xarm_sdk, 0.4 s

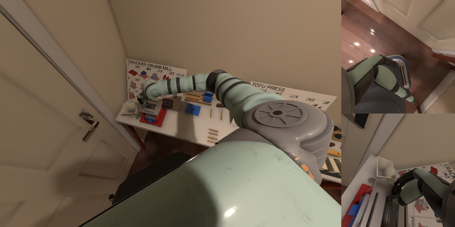R 517 -97 991, -1 -2 -100, 92 40 -1, 28, tips 13 19 104, 19 59 105, 4 60 105. L 161 205 618, 53 -68 -51, 27 -43 86, 81, tips 13 10 103, 18 -89 104, 3 -90 105. Base. Head -29 57. Camera 53 -34 1563, 47 -26 -84, -48 -88 0
right.set_servo_cartesian([517.4, -96.6, 991.1, -179.2, 0.6, 113.5])
right.set_gripper_position(295)
right.move_thumb(13.1, 19.0, 104.0)
right.move_index(18.6, 59.1, 105.4)
right.move_middle(3.8, 60.0, 104.9)
left.set_servo_cartesian([160.5, 204.8, 617.9, 120.5, -2.8, 36.5])
left.set_gripper_position(850)
left.move_thumb(12.7, 10.4, 103.3)
left.move_index(17.8, -89.1, 104.2)
left.move_middle(3.4, -89.6, 105.2)
base.move(0.0, 0.0, 0.0)
head.move(-28.6, 57.2)

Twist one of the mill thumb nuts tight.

right.set_servo_cartesian([518.2, -98.6, 992.5, -179.4, -0.2, 153.5])
right.set_gripper_position(211)
right.move_thumb(13.1, 22.8, 104.0)
right.move_index(18.0, 54.4, 105.4)
right.move_middle(3.8, 55.9, 104.8)
left.set_servo_cartesian([160.4, 204.8, 617.7, 120.5, -2.8, 36.5])
left.move_thumb(12.7, 10.3, 103.3)
